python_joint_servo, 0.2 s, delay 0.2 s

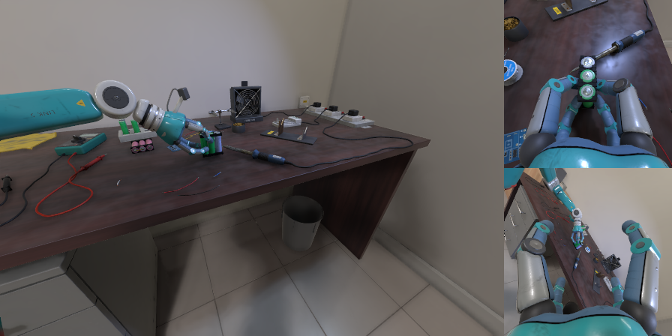R joints 39 35 -10 105 118 -71 41, 435 -102 1054, -10 99 -8, 99 10 3, 120, tips 0 -67 124, 67 0 124, 0 67 124, -67 0 124. L joints 0 59 -3 108 -104 42 -67, 485 401 809, 70 -42 -58, -1 -82 57, 24, tips 0 18 122, 19 0 122, 0 -20 122, -19 0 122. Torso joints 374. Camera 155 47 990, 74 45 -49, 52 -86 0
right.servo_j([0.689, 0.608, -0.168, 1.826, 2.054, -1.236, 0.721])
right.gripper.move(0.120)
right.move_thumb(0.000, -0.067, 0.124)
right.move_index(0.067, 0.000, 0.124)
right.move_middle(0.000, 0.067, 0.124)
right.move_ring(-0.067, 0.000, 0.124)
left.servo_j([0.002, 1.035, -0.051, 1.884, -1.811, 0.726, -1.164])
left.gripper.move(0.024)
left.move_thumb(0.000, 0.018, 0.122)
left.move_index(0.019, 0.000, 0.122)
left.move_middle(0.000, -0.020, 0.122)
left.move_ring(-0.019, 0.000, 0.122)
torso.move(0.374)

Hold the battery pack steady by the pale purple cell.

right.servo_j([0.713, 0.468, -0.289, 1.646, 1.916, -1.271, 0.339])
right.gripper.move(0.092)
right.move_thumb(0.000, -0.055, 0.123)
right.move_index(0.049, 0.000, 0.123)
right.move_middle(0.000, 0.049, 0.123)
right.move_ring(-0.049, 0.000, 0.124)
left.servo_j([0.140, 1.025, -0.150, 1.874, -1.665, 0.822, -1.342])
left.gripper.move(0.009)
left.move_thumb(0.000, 0.010, 0.119)
left.move_index(0.007, 0.000, 0.117)
left.move_middle(0.000, -0.007, 0.117)
left.move_ring(-0.007, 0.000, 0.117)
